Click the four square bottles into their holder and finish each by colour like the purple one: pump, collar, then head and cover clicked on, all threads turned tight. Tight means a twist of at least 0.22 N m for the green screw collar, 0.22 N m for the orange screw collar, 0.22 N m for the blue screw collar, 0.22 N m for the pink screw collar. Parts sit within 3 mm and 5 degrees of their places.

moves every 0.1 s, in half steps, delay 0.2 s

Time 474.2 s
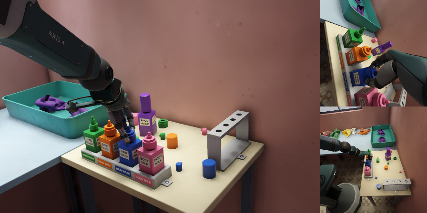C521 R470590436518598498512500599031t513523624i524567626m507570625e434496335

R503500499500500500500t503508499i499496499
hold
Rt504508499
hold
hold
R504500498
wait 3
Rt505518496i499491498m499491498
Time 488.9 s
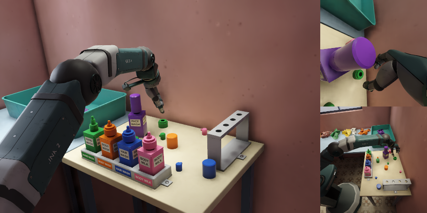C521 R492600507534594500488505599055t515512624i524582625m506581625e454540396

R501522498
R498510499
hold
R500500500
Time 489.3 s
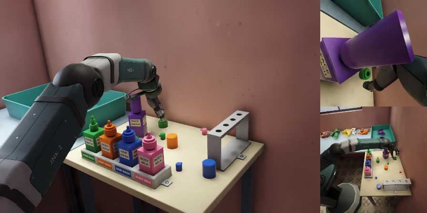C521 R493608508534594500488505599055t515512624i524582625m506581625e454542397

hold
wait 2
R501512498t500506500i500495500m500496500
R501524498
R503526499i500495500m500496500
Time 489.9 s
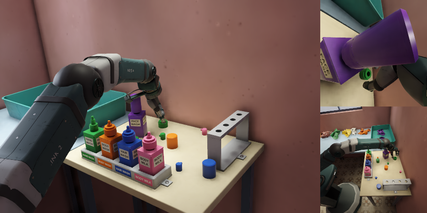C521 R493608508534594500488505599055t515512624i524582625m506581625e454542397

R501520498t500504500i500496500m500496500
R500512500t500503500i500496500m500496500
Rt500503500i500496500m500496500
Rt500503500i500497500m500496500
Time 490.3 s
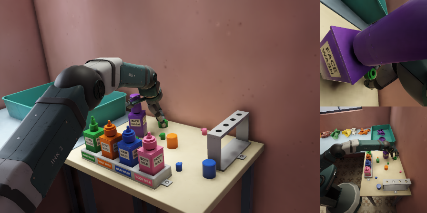C521 R493613507534594500488505599043t515518624i524576625m506576625e454543397

R501500498500500500500t500504500i500497500m500496500
Ri500497500m500496500
Rt500504500m500496500
Rt500499500i500497500m501500500
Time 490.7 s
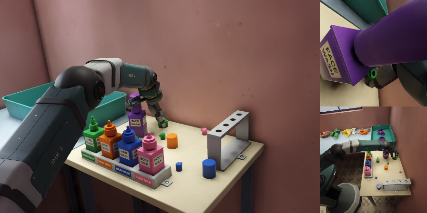C521 R493613507534594500488505599034t515522624i524572625m506571625e454544397

Ri500497501
Rt500503500i500501501m500499500
R500496500t501509499i499500500m500496499
R500472500t501513498i499498499m500495499
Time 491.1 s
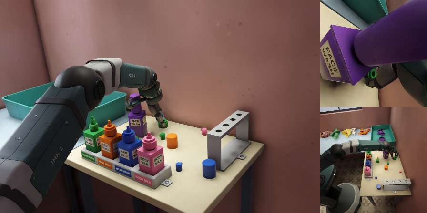C521 R493613507534594500488505599034t515521624i524569626m507570625e454543397

R498442499t501510498i499496499
R498422496t500510498i500494499m500493499
R494414494m499493498
R492410490
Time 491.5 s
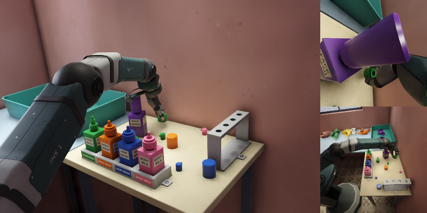C521 R493605507534594500488505599031t516525624i524571625m507570625e454542396

R487410487
R480410480500498500500
R472414473
R460420462499498502500
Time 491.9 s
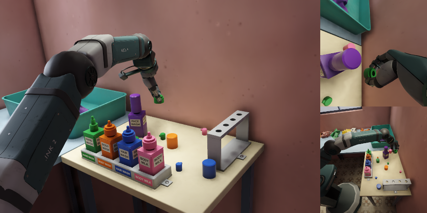C521 R490586505534594500487504599030t515524624i524570625m506569625e452535393

R449430453499496502500
R439444444501496503500
R432454435501496503500
R429462433499494502500
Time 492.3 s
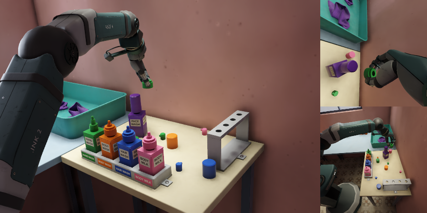C521 R483571498534594501485504599030t515524624i524570625m506569625e447522384

R428464434499494502500
R426464433501494503500
R426464433499492502500
R425468432498492503500
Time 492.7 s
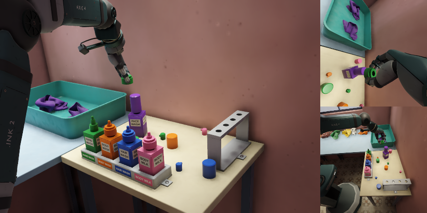C521 R465561482532595504480503598030t515524624i524570625m506569625e440507368

R425478435498492503500
R432502439499492502500
R441532448499492502500
R457558463499494502500
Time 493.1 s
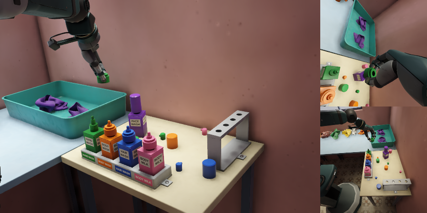C521 R452555469531595505475503597030t515524624i524570625m506569625e434499351

R474570478499496502500
R483572489
R489568495
R494548498
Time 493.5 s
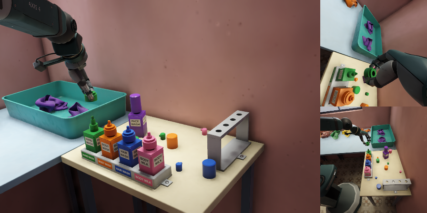C521 R442568460529595507470503595030t515524624i524570625m506569625e431497343

R498526499
R500512500
hold
hold
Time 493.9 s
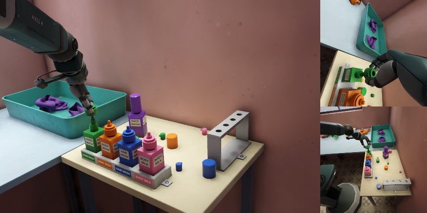C521 R441577459529595507470503595030t515524624i524570625m506569625e431497345

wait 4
R499502497503490492500
R498506496504482486500
R499518497504488491500
R500530500502496497500
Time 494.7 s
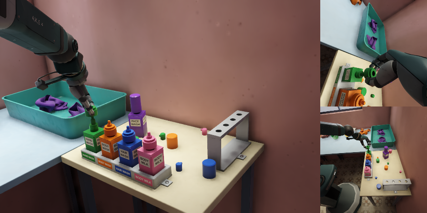C521 R441577459530595507469503595030t515524624i524570625m506569625e431497345

R500534500
R500528500
R500524500
R500518500
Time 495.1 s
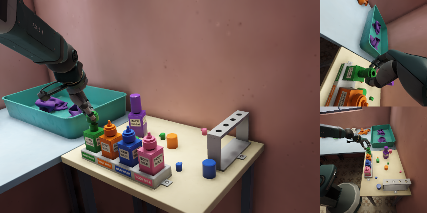C521 R441583459535593512462503592030t515524624i524570625m506569625e431498346

R500510500
Rt499508498i499495499m501495499
Rt499507499i499496499m501496499
Rt499508498i499495499
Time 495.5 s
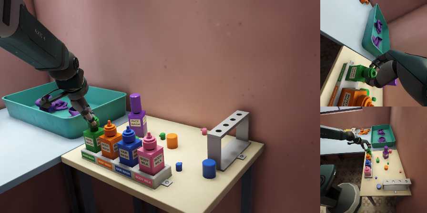C521 R441587459535593512462502592030t515524624i524570625m506569625e431498348

Rt499510498m500495499
R500502500501506506500
R502502501502514511500
R504500500496526521500t500509498
R506500502492540531500
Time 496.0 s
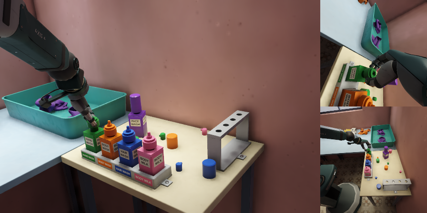C521 R441587459532594511465501594030t514524624i524569625m507569626e431498348

R508500503494552539500
R509500501498562544500
R510502499503568550500
R509502497510572551500t503508499m500494498
